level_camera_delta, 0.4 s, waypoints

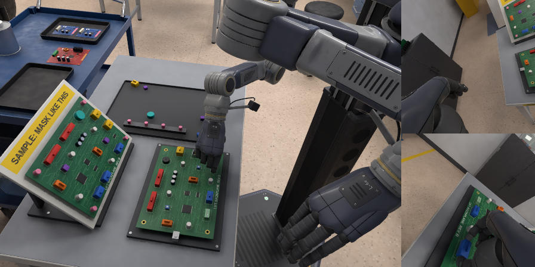R 67 703 584, 0 100 0, -17 0 -99, 16, tips 15 25 124, 15 69 125, 6 44 72, -10 41 65, -21 39 58. L 200 443 237, 0 100 0, 94 0 33, 96, tips 15 12 123, 21 -106 124, 4 -106 125, -13 -107 122, -28 -104 102. Base. Camera 751, 3 70 71, 100 -4 0

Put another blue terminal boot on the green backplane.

R500505500500500500502t500498500i500502500m500500500r500500500l500500500 L500500500500500500500
